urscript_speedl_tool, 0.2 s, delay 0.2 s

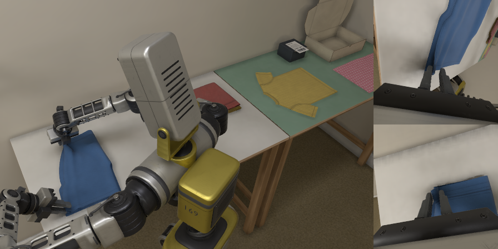R -472 1066 1045, -25 89 37, 85 2 53, 18. L -384 1067 722, 60 70 39, 59 -72 37, 18. Base. Camera 1100, 3 67 74, 100 -4 0

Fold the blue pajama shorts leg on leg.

speedl(in_tool([0.015, -0.020, -0.031, 0.07, -0.01, -0.01]), a=5) # right
rq_move(213) # right
speedl(in_tool([-0.002, -0.005, -0.052, 0.00, 0.00, 0.00]), a=5) # left
rq_move(212) # left
set_base([0.000, 0.000, 0.00])
